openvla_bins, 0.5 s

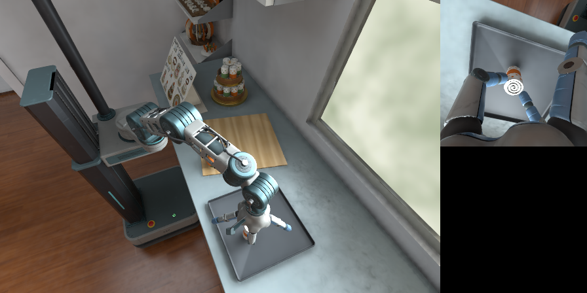R 105 276 757, 1 63 78, 10 -77 63, 40, tips 0 -29 157, 124 0 138, 0 30 157, -124 0 138. Base. Camera 1683, -2 -63 -78

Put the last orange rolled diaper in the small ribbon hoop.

128 130 130 128 128 128 39 128 129 128 126 128 130 128 126 127 131 128 130 128 128 128
